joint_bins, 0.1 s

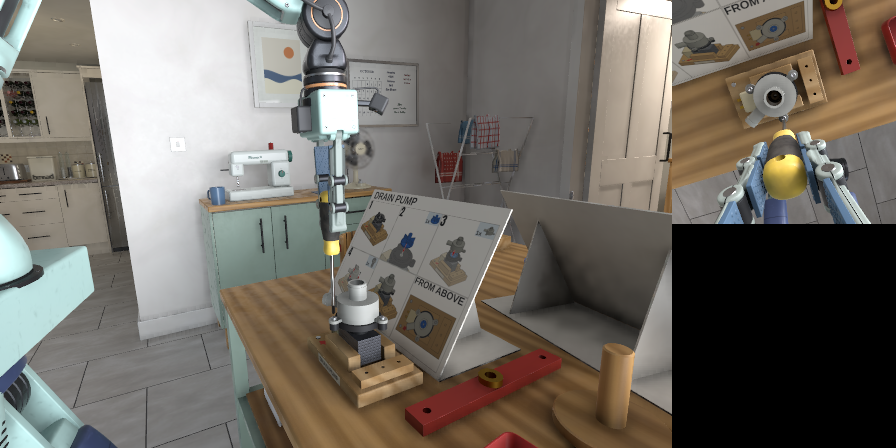R joints -27 20 -23 105 9 57 171, 486 60 272, 0 -1 -100, 17 -99 1, 30. Torso joints 369. Base. Camera 362 -501 374, 22 95 -20, 97 -23 -4

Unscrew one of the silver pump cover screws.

128 129 128 129 128 126 128 40 128 128 128 128
